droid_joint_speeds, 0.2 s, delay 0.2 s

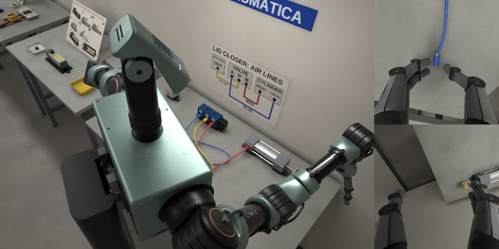R joints 48 -11 67 -8 -115 -85, 621 -144 302, 0 0 -100, 0 100 0, 126, tips 0 -75 146, 12 74 147, -12 74 147. L joints -34 67 65 85 -50 8, 221 682 59, 0 0 -100, -79 -61 0, 24, tips 0 22 145, 12 -20 146, -12 -21 146. Torso joints 930. Base. Camera -49 -423 1173, 29 62 -73, 90 -43 -1

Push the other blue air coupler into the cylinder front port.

[0.00, 0.00, 0.00, 0.00, 0.00, 0.00, 0.00, 0.000, 0.000, 0.000, 0.000, 0.000, 0.000, 0.000, 0.000, 0.000, 0.37, -0.31, -0.28, -0.32, -0.15, -0.30, 0.80, 0.000, 0.000, 0.000, 0.000, 0.000, 0.000, 0.000, 0.000, 0.000, 0.000, 0.000, 0.000, 0.00]
